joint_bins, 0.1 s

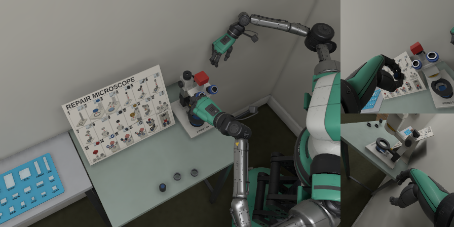R joints 97 87 -82 92 117 -68 -50, 502 -422 132, 0 0 -100, 64 77 0, 46, tips 15 16 125, 24 77 126, 6 77 125, -10 40 66, -21 39 59. L joints 105 46 -74 122 51 -56 56, 534 -11 298, 41 -31 -86, -73 46 -51, 21, tips 15 -29 124, 23 -64 125, 6 -64 124, -10 -43 56, -22 -41 51. Torso joints 177. Base. Camera 479 617 1229, 13 -52 -84, -96 -27 2

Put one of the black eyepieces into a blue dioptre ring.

128 128 128 128 128 128 128 121 128 128 128 128 128 128 128 128 128 128 128 128 128 128 128 129 121 129 128 126 128 128 15 128 128 128 128 128 128 128 128 128 128 128 128 128 128 128 129 128 128 128
